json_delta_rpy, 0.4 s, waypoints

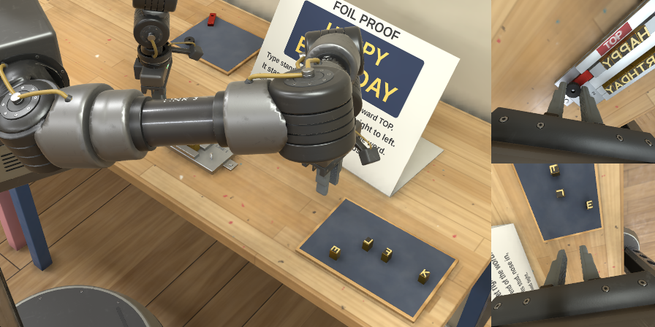R 523 -321 124, 0 0 -100, -91 -41 0, 23. L 367 110 38, 0 0 -100, -53 -85 0, 23. Base. Camera -10 -1035 1055, 32 63 -71, 89 -45 1

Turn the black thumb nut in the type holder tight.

{"right": {"position": {"x": 0.2, "y": 0.2, "z": 0.0}, "rotation": {"roll": -0.1, "pitch": 0.0, "yaw": 0.0}}, "left": {"position": {"x": 0.2, "y": 0.0, "z": -0.1}, "rotation": {"roll": -0.1, "pitch": 0.1, "yaw": -58.0}, "grip": 0.00}}
